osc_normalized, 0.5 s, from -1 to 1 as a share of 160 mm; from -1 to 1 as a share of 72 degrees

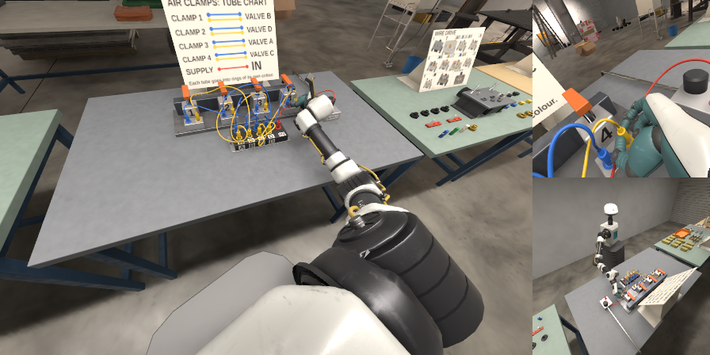R 605 -608 55, 81 18 -55, 22 -98 -1, 1, tips 17 35 105, 19 57 108, 6 45 63, -10 43 56, -22 42 51. Base. Camera 102 -52 503, 43 -38 -82, -59 -80 6

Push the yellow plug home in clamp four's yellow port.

[0.000, 0.002, -0.001, 0.000, 0.000, 0.000, 0.72, -0.014, -0.140, 0.042, -0.028, 0.157, 0.060, 0.000, -0.007, 0.031, 0.001, -0.008, 0.019, 0.001, -0.013, 0.013, 0.000, 0.000, 0.000]
